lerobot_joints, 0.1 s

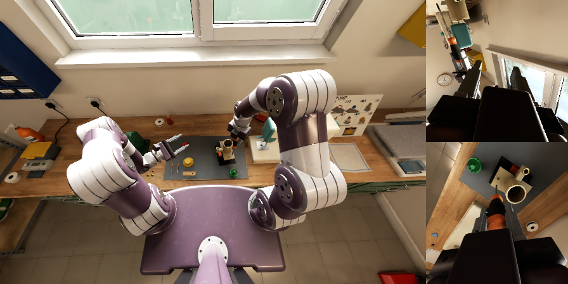R joints -11 7 34 106 0 33 -128, 387 -126 275, 1 0 -100, 65 76 1, 30. L joints 34 23 72 88 -87 -86 157, 394 145 263, 60 -80 -7, 76 54 35, 54. Torso joints 888. Base. Camera 10 -1 889, 52 -1 -86, -2 -100 0
{"right_j1.pos": -10.9, "right_j2.pos": 7.4, "right_j3.pos": 33.7, "right_j4.pos": 105.6, "right_j5.pos": -0.5, "right_j6.pos": 32.5, "right_j7.pos": -128.1, "right_grip.pos": 32, "left_j1.pos": 33.9, "left_j2.pos": 22.7, "left_j3.pos": 71.5, "left_j4.pos": 88.3, "left_j5.pos": -86.8, "left_j6.pos": -86.2, "left_j7.pos": 156.9, "left_grip.pos": 58, "t1.pos": 888.3, "forward.pos": 0.0, "left.pos": 0.0, "turn_left.pos": 0.0}

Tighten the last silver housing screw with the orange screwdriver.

{"right_j1.pos": -13.1, "right_j2.pos": 7.6, "right_j3.pos": 34.2, "right_j4.pos": 106.0, "right_j5.pos": -0.1, "right_j6.pos": 31.5, "right_j7.pos": -146.3, "right_grip.pos": 0, "left_j1.pos": 33.8, "left_j2.pos": 22.8, "left_j3.pos": 71.5, "left_j4.pos": 88.2, "left_j5.pos": -86.8, "left_j6.pos": -86.1, "left_j7.pos": 156.9, "left_grip.pos": 58, "t1.pos": 888.3, "forward.pos": 0.0, "left.pos": 0.0, "turn_left.pos": 0.0}
